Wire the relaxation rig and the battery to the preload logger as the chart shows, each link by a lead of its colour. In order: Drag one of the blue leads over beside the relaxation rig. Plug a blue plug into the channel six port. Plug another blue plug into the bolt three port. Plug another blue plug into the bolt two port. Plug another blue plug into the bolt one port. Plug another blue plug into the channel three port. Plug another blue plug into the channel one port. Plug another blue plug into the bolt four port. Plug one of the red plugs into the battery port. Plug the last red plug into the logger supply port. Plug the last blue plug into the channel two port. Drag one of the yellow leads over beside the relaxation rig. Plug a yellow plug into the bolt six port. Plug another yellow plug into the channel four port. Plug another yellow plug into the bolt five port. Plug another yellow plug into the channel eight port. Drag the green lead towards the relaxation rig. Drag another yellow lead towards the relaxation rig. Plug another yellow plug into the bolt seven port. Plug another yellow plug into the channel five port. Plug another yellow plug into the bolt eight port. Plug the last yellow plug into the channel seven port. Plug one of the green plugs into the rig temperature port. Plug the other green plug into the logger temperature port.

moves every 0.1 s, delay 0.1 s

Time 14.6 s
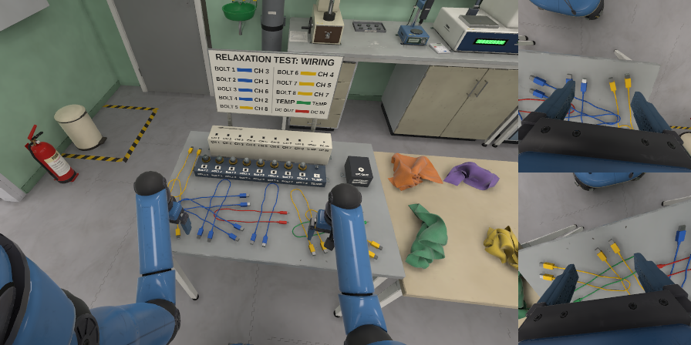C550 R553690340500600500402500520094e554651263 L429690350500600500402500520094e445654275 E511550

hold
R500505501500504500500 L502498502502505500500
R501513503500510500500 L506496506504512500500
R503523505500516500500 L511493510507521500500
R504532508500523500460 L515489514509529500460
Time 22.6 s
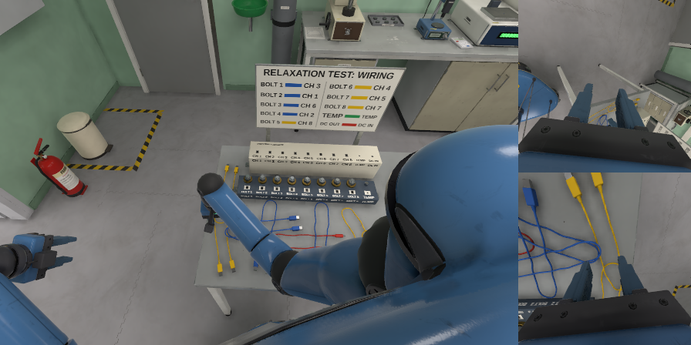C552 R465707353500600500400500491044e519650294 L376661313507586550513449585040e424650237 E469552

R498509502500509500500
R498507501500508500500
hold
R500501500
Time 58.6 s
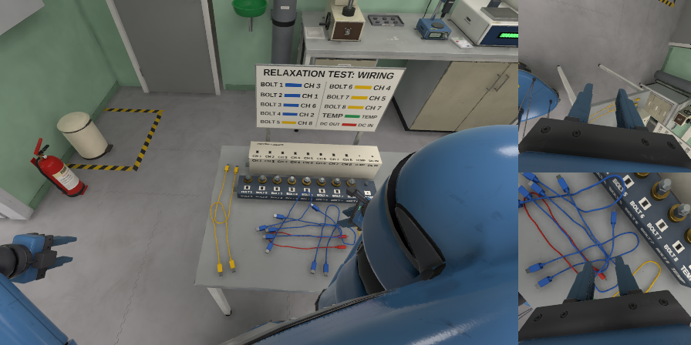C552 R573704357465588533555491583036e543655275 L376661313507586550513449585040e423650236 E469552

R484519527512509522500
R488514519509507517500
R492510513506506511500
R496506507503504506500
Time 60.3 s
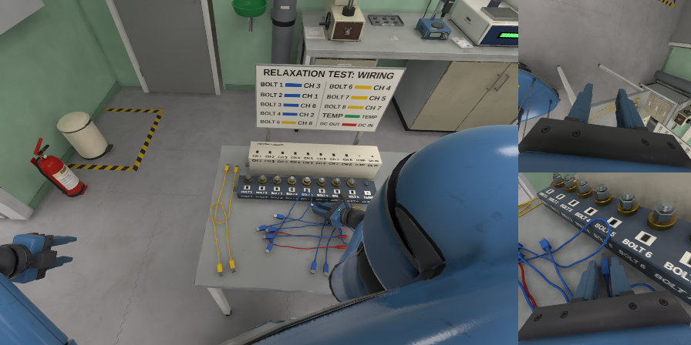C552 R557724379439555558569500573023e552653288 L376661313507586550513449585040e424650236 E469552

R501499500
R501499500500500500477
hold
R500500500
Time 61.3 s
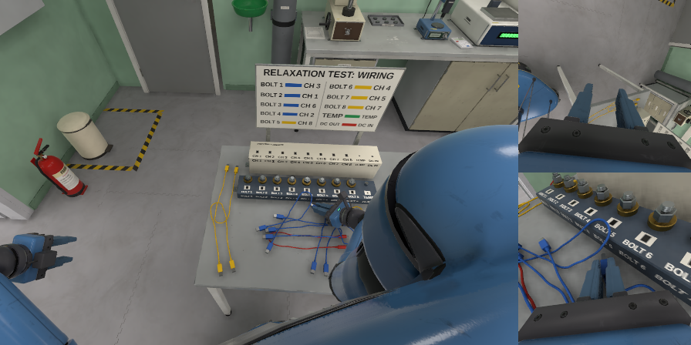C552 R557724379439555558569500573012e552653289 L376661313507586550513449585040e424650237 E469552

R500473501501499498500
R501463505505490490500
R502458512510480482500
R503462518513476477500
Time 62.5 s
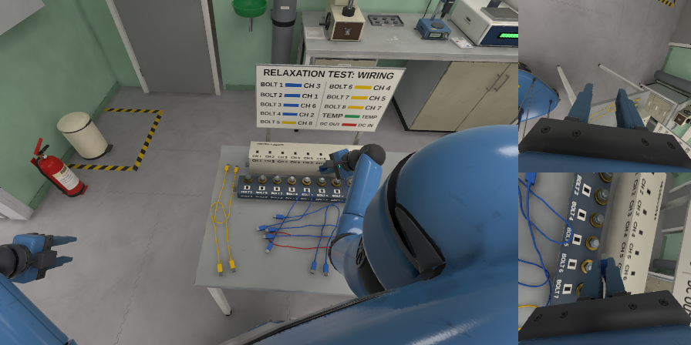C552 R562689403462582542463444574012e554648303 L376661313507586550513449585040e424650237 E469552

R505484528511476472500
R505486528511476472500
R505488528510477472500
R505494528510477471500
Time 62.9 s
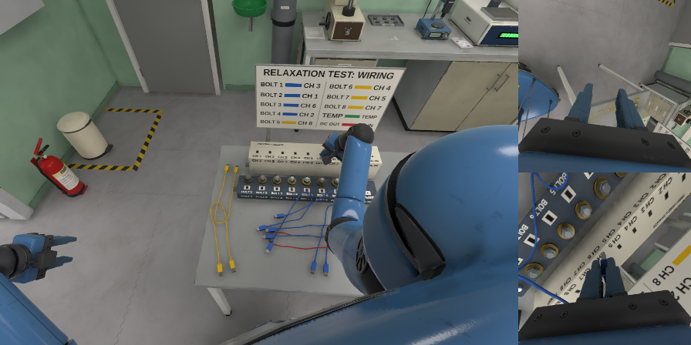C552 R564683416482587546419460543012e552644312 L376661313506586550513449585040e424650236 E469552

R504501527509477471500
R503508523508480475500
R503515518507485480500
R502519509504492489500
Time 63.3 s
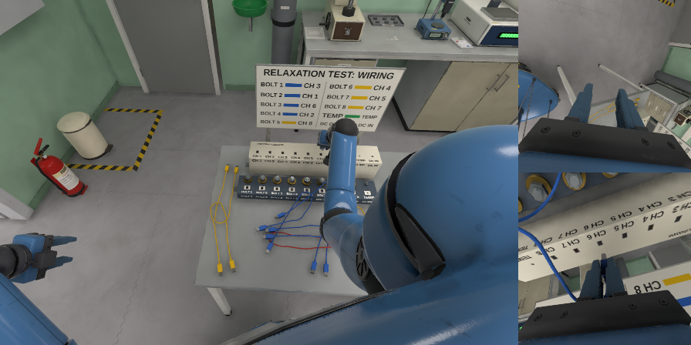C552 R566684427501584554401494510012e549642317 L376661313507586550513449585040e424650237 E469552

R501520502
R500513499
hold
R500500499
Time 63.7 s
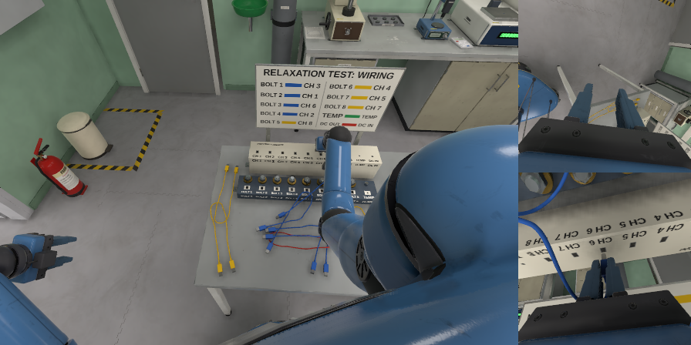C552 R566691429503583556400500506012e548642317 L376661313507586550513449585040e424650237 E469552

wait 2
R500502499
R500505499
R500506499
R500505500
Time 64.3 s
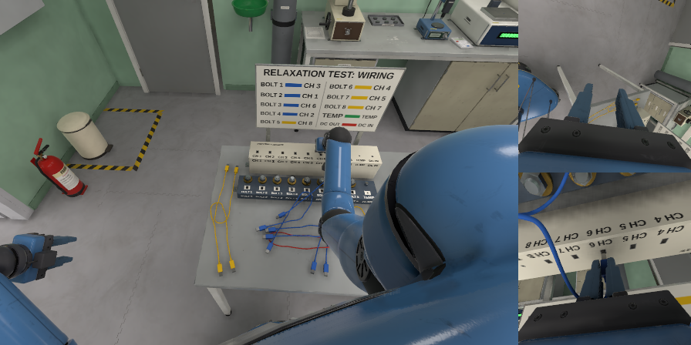C552 R566692428503583556400500506012e549642317 L376661313507586550513449585040e424650237 E469552

R500505500
R500505500
R500507500
R500510500
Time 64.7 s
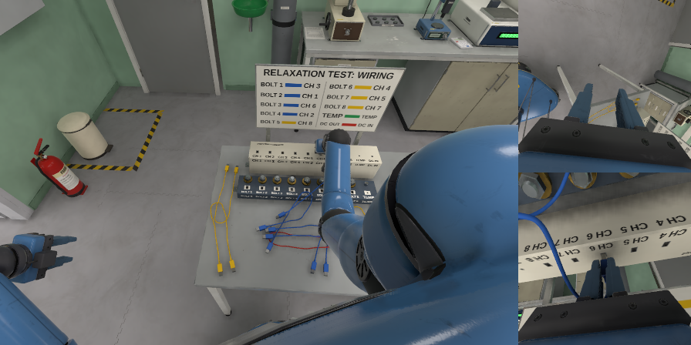C552 R566693429503583556400500506012e549642317 L376661313507586550513449585040e424650237 E469552

R500509501
R500509501
R500510500
R500512500
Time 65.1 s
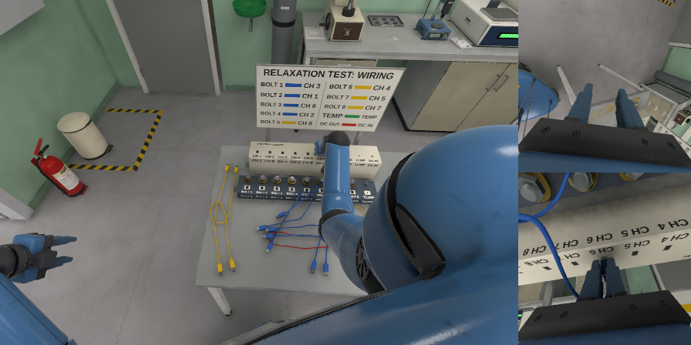C552 R566695429503582556400500506012e549642318 L376661313507586550513449585040e424650237 E469552

R500514501
R500512501
R500506501
R500503500
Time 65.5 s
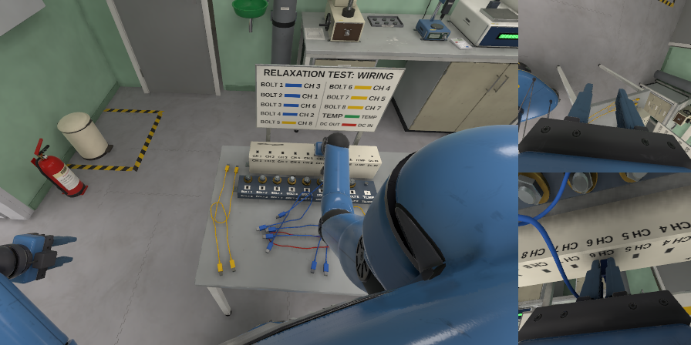C552 R566697429504582557400500506012e549642318 L376661313507586550513449585040e424650238 E469552

R500501500
R500499500
hold
hold
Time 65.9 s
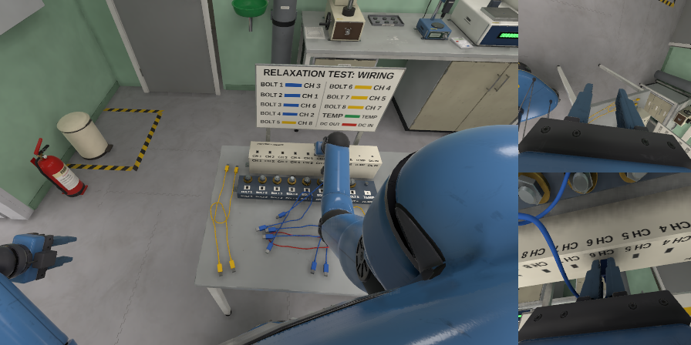C552 R566697428503583556400500506012e548642317 L376661313507586550513449585040e424650237 E469552

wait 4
R500498500
hold
hold
R500499499500500500513
R500500499
hold
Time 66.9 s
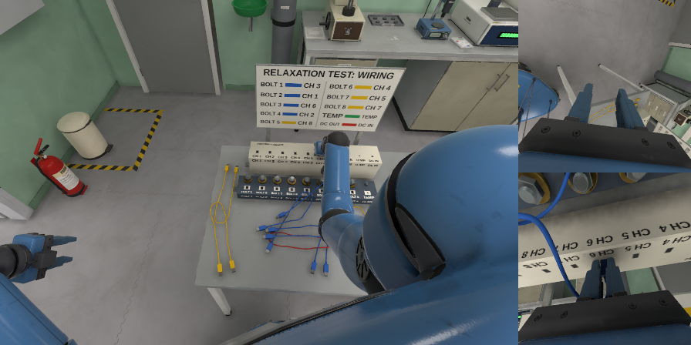C552 R566697428503583555400500506012e548642317 L376661313507586550513449585040e424650236 E469552

hold
hold
hold
hold
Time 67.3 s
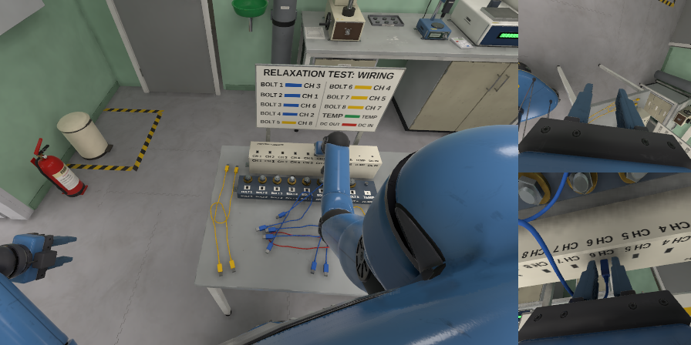C552 R566697428503583556400500506025e549642317 L376661313507586550513449585040e424650237 E469552

hold
hold
R500489493 L498507497495494500500
R499476486 L496516493489488499500
R495463480500494498500 L494524489483481499500
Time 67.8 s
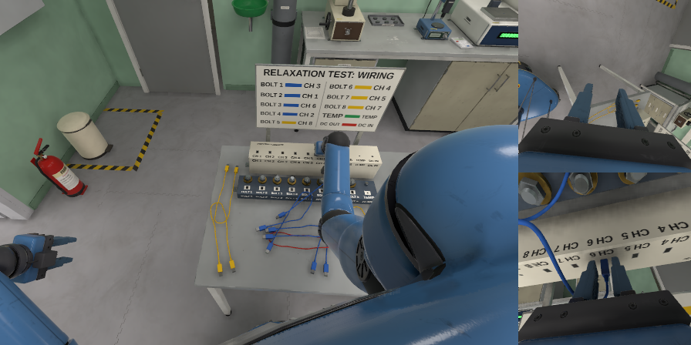C552 R566695427503583556400500506025e548643316 L375663312505588548509452587040e424650237 E469552

R489454477501487496515 L493530485479475500496
R482455478502478492500 L494533483477473502500
R476461481503471489500 L494533482477472503500
R473472483503467489500 L495532481478472504500
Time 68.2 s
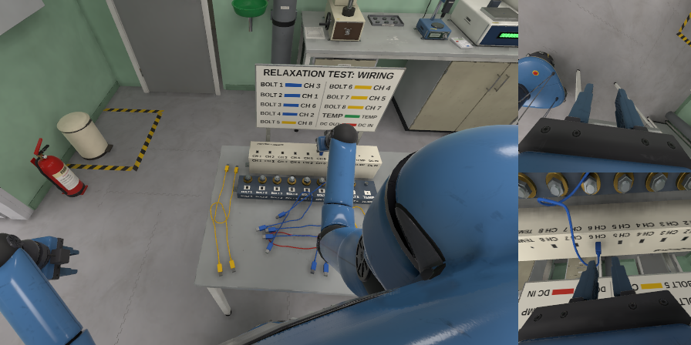C552 R561677418498582557401507487025e547647308 L373675307493598519477480595036e425649240 E469552

R473483485503466488500 L496531480478473506500
R474489486503466488500 L498531479478473508500
R474492485503467488500 L499531478479472510500
R475493485504467488500 L500530476480473512500
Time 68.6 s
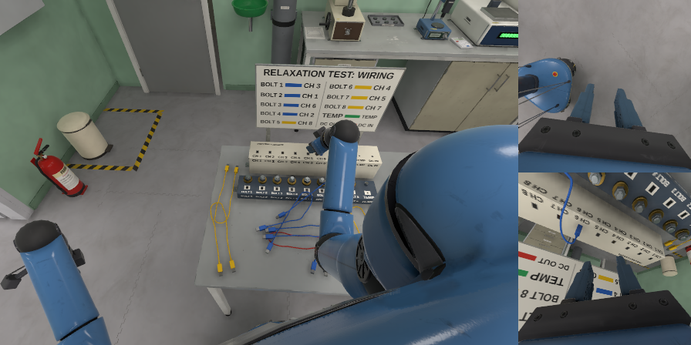C552 R549667411484581557423526442040e545649304 L371690297484597480439506579036e426648245 E469552

R475494485505467488500 L501530473480474514500
R475495484505467489500 L503528471480474515500
R475496484505467489500 L505525471482475515500
R475496484505467488500 L506519474485479514500
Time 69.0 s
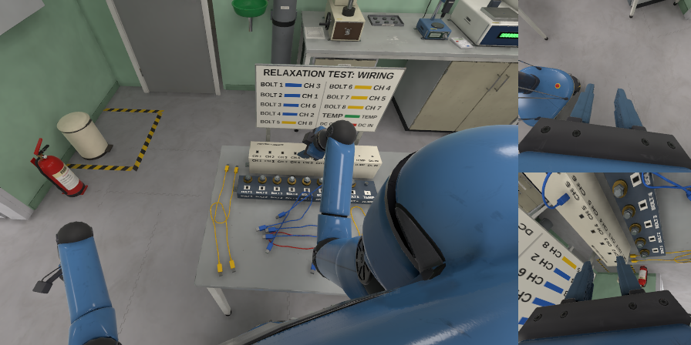C552 R538665404472581551466541416040e544650301 L371703286481581444411510544036e424645251 E469552

R476496484505467489500 L506513479488484511500
R476495484506467489500 L504506488494491506500
R477495484507468489500
R477496483506468490500 L500500499500500500500
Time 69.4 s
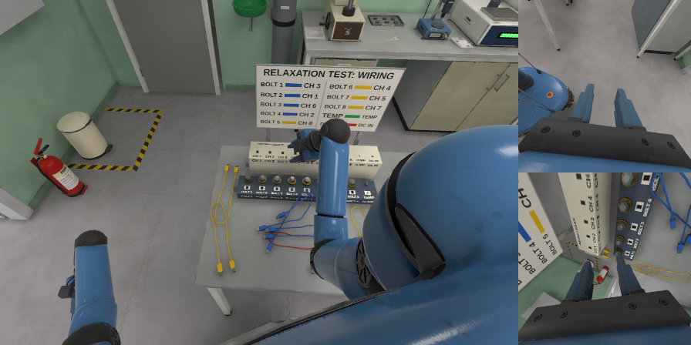C552 R527663397463583542518550416040e542650301 L373709277485567427402500520036e422642256 E469552

R478496483506468490500 L500500500
R481496486506472492500
R486498489504479494500
R493499494502489497500
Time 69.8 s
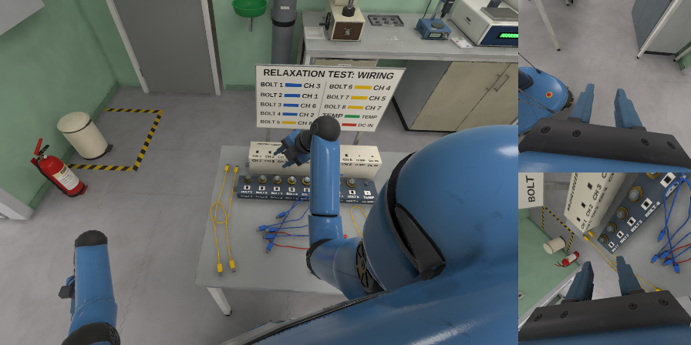C552 R518662390459585532557552437040e540650302 L373709277485566427402500520036e422642256 E469552

hold
R500499500500499500500
hold
R500500500
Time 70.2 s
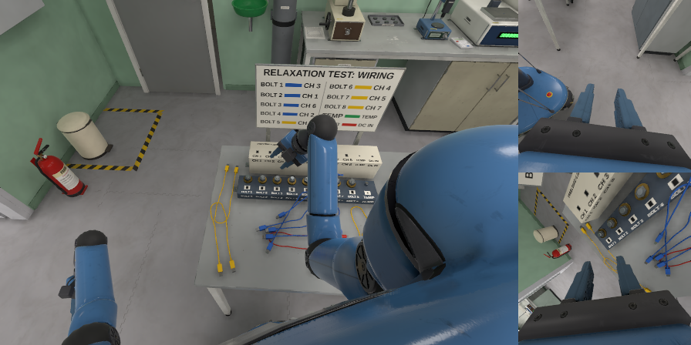C552 R516661388458586528568551447040e540650302 L373709277485567427402500520036e422642256 E469552

hold
hold
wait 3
B500499498
B501495491
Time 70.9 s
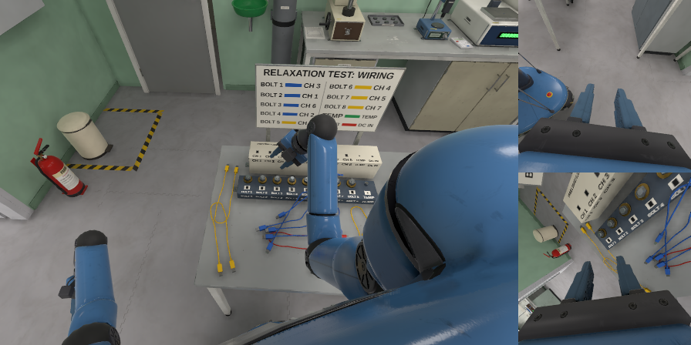C552 R516661388458586528568551447040e540650302 L373709277485567427402500520036e422642256 E469552

R500501500 B502488480
L502499501 B502482470
B502477461
R505501502 B503471452
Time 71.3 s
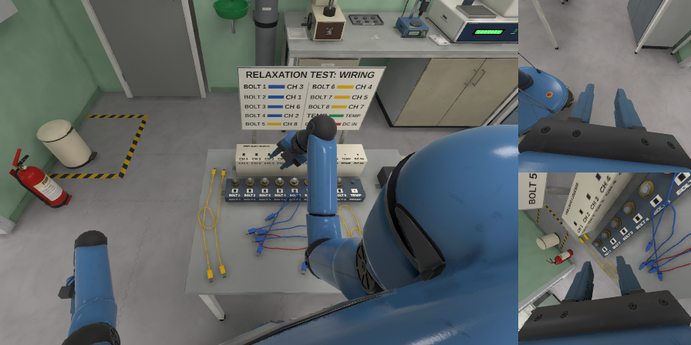C552 R516661388458586529569550448040e539650302 L374710277485567427402500520036e422642255 E469552

B503466443
B503463437
B503460431
B503457427
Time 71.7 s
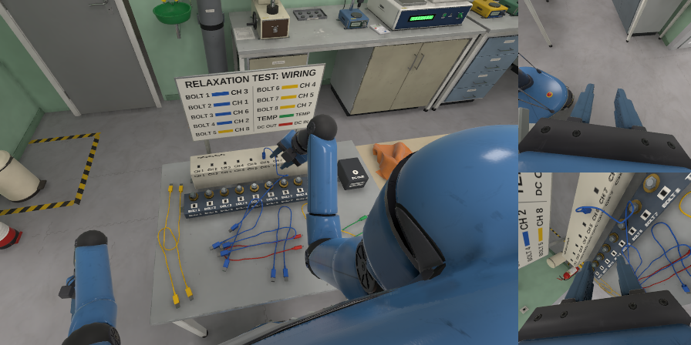C552 R516662388458586528568550447040e540650301 L374709277485567427402500520036e422642256 E469552

B503456424
B504454422
B504454422
B503455423
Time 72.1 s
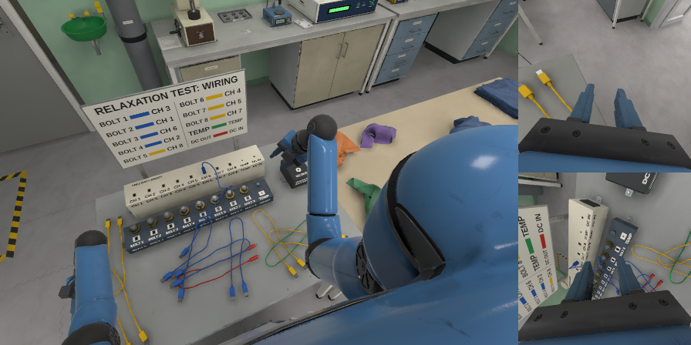C552 R516662388458586528568551447040e536650301 L374709277485566427402500520036e419642252 E469552

B503457427
B503459431
B503462435
B503466442
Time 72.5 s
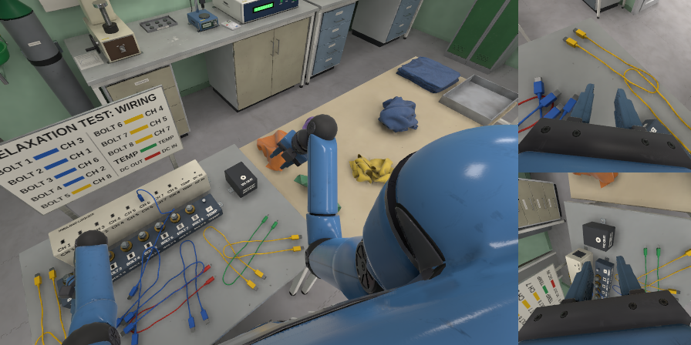C552 R516662388458586528568551447040e536650301 L373709277485566427402500520036e419642252 E469552

B503471450
B503476459
B502482468
B501488478
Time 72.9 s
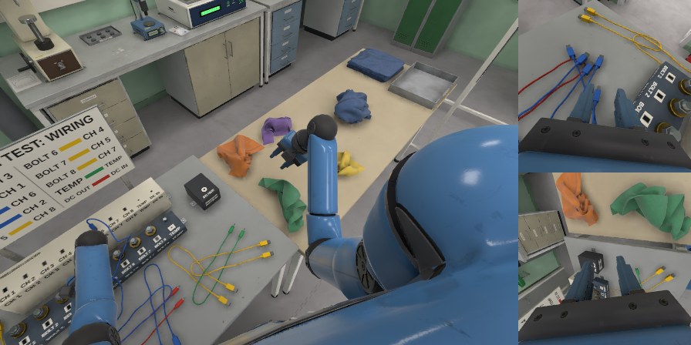C552 R515662388458586528568551447040e539650301 L373709276485566427402500520036e421642255 E469552

B501493488
hold
hold
hold
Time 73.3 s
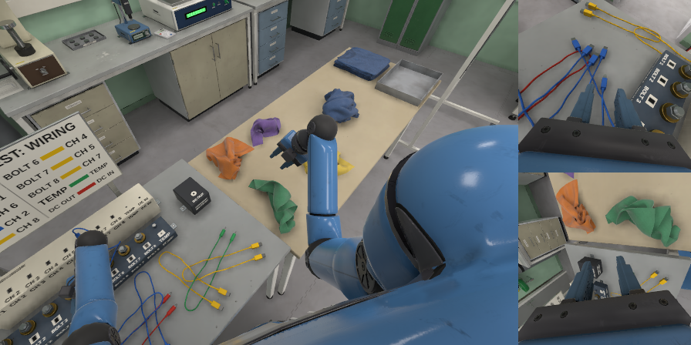C552 R515662388458586528568551447040e539650302 L373709277485566427402500520036e421642256 E469552

hold
hold
hold
hold
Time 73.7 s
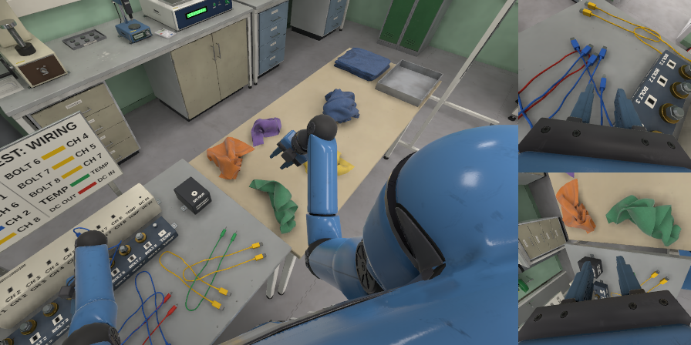C552 R516661388458586528568551447040e540650302 L374709277485567427402500520036e422642256 E469552

hold
hold
E502500
E518502
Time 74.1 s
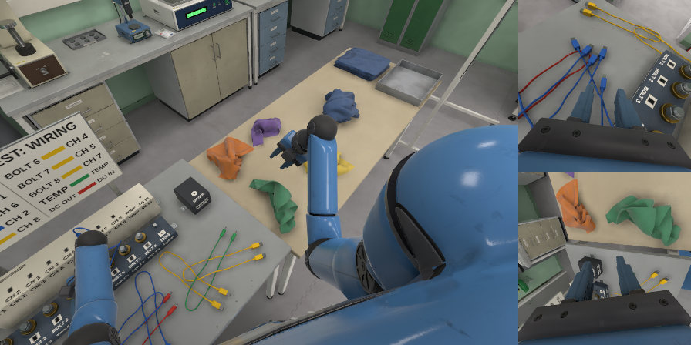C552 R516661388458586528568551447040e540650302 L374709277485567427402500520036e422642256 E469552

E547505
E581509
E608512
E623514
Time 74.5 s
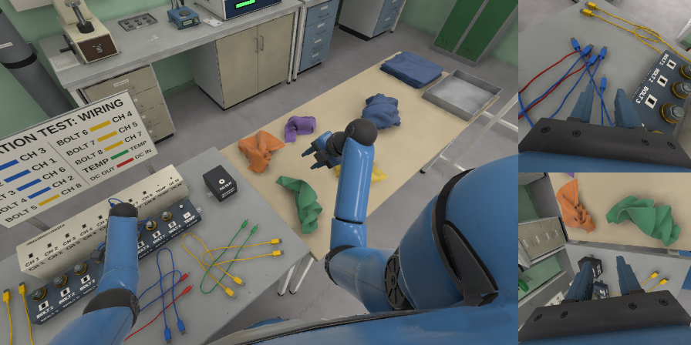C553 R541661383463586535559551437040e551650294 L383709297473567430407500536036e427642269 E479553

E621514
E602512
E569508
hold
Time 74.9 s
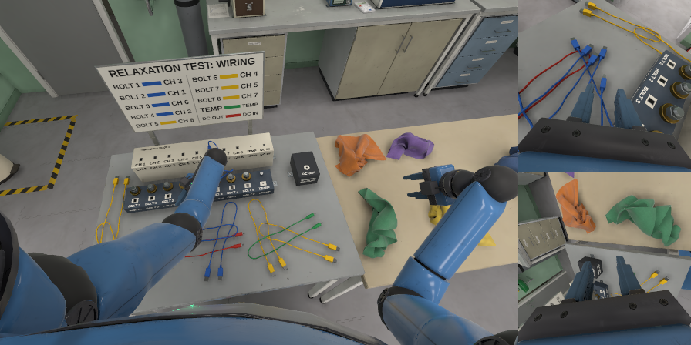C557 R615660339488586549516551415040e576649258 L435708351440567455440500580036e457641303 E511557

hold
hold
hold
hold
hold
